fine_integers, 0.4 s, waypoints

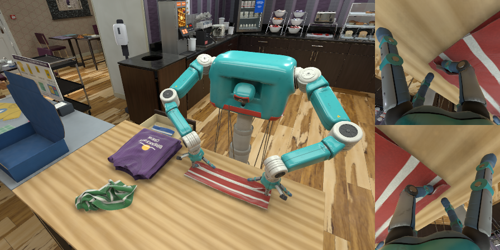R 408 -120 822, -34 0 -94, -94 -1 34, 27, tips 0 -20 123, 92 0 112, 0 20 123, -94 0 111. L 397 246 823, -34 -2 -94, 94 2 -34, 26, tips 0 20 123, 94 0 111, 0 -20 123, -90 0 114. Base. Camera 1112 249 1590, -71 -44 -55, -51 86 -2
40763,-11965,82233,20441,-20182,-3594,2664,0,-2021,12289,9207,0,11215,0,1983,12333,-9388,0,11065,39715,24610,82323,-20116,-20657,3713,2581,0,1970,12331,9368,0,11081,0,-1951,12325,-8996,0,11385,0,0,0

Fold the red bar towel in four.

40770,-11952,82263,20528,-20138,-3546,1430,0,-1438,12292,9540,0,10904,0,1207,12297,-9710,0,10748,39761,24601,82432,-20236,-20589,3649,1181,0,1196,12337,9670,0,10783,0,-1210,12340,-9596,0,10885,4,-4,0
